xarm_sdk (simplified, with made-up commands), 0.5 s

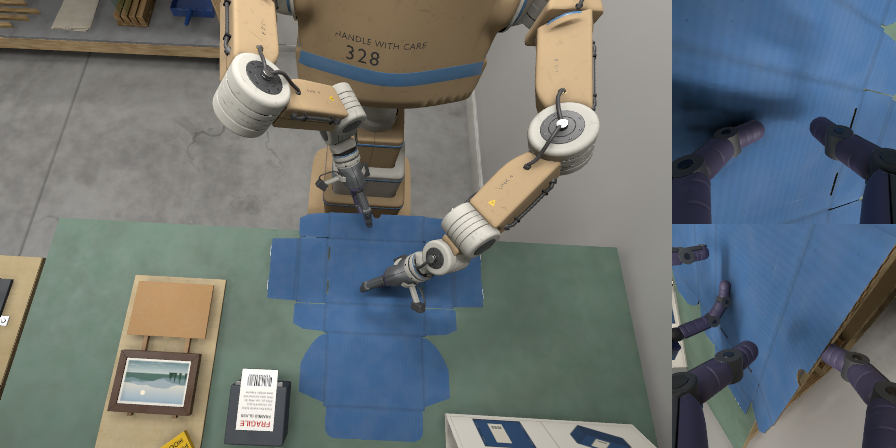R 365 -26 60, 61 35 -71, -67 -26 -70, 48, tips 0 -28 146, 0 36 148. L 532 6 30, 18 -47 -86, 30 -81 50, 35, tips 0 28 146, 0 -23 146. Base. Camera 623 -84 824, -29 -2 -96, -7 100 1
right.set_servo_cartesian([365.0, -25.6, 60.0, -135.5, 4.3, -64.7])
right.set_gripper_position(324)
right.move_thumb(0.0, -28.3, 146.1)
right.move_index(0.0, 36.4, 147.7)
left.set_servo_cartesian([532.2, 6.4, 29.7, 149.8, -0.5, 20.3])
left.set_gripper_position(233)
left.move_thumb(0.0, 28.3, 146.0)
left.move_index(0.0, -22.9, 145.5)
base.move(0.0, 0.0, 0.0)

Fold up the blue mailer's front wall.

right.set_servo_cartesian([417.6, -24.9, 88.3, -131.3, 3.9, -62.6])
right.set_gripper_position(198)
right.move_thumb(0.0, -28.4, 146.1)
right.move_index(0.0, 18.1, 144.4)
left.set_servo_cartesian([530.2, 6.1, 21.7, 149.8, -0.2, 20.3])
left.set_gripper_position(399)
left.move_thumb(0.0, 28.5, 146.1)
left.move_index(0.0, -47.8, 148.5)
